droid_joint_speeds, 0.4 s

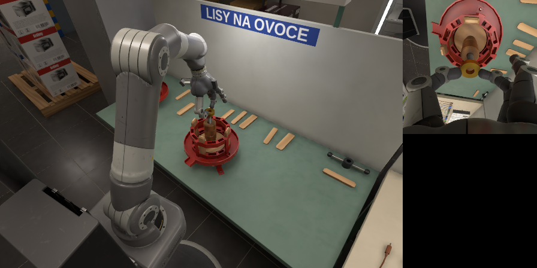R joints 5 20 21 100 -40 76 -1, 579 56 276, 1 -18 -98, 100 5 0, 34, tips 0 -29 158, 30 95 176, 0 28 161, -30 96 176. Torso joints 725. Base. Camera -100 -361 926, 59 41 -70, 51 -86 -7

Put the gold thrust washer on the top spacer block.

[-0.01, 0.01, 0.00, 0.00, 0.00, -0.01, 0.03, 0.87, 0.000, 0.000, 0.000, 0.000, 0.000, 0.000, 0.000, 0.000, 0.000, 0.000, 0.000, 0.000, 0.000, 0.000, 0.000, 0.000]
